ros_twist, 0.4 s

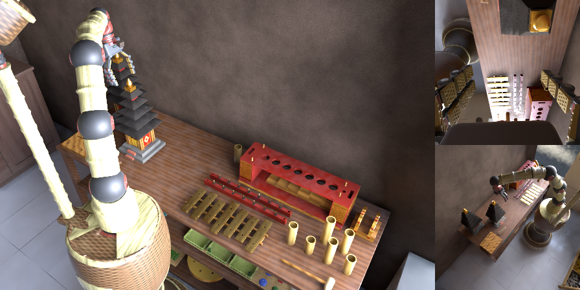R 572 270 523, -5 -26 -97, 98 -21 1, 110. Base. Camera -624 -692 1422, 68 29 -67, 37 -93 -2

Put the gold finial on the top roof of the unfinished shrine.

twist: {linear: {x: -0.068, y: -0.035, z: 0.012}, angular: {x: 0.00, y: 0.00, z: 0.00}}
gripper: {position: 0.110}
cmd_vel: {linear: {x: 0.000, y: 0.000}, angular: {z: 0.000}}
